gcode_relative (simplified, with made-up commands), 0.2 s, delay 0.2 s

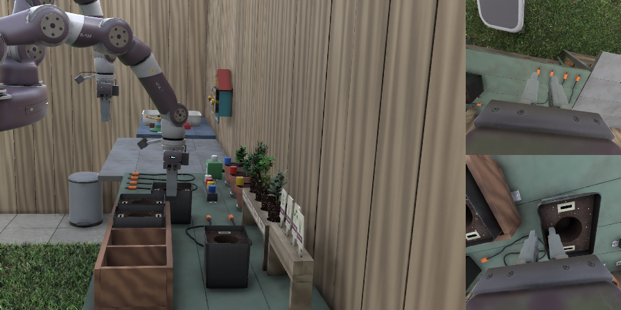R 497 46 105, -1 0 -100, 6 100 0, 24. L 272 452 262, 0 0 -100, 0 100 0, 24. Base. Camera 454 -1405 495, 15 97 -19, 99 -14 4

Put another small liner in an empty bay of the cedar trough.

T1 G91 G1 X0.0 Y0.0 Z0.0 A0.0 B0.0 C0.0 S13.7
